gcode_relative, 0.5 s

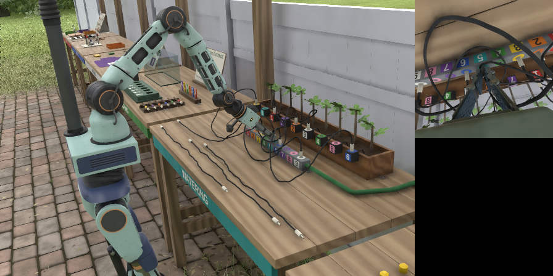R 667 0 930, 71 1 -71, 0 100 1, 10. Base. Camera -160 -1485 1595, 32 88 -36, 92 -38 -9

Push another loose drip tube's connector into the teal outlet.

G91 G1 X2.7 Y-0.4 Z5.2 A0.0 B-1.0 C-0.3 S0.0
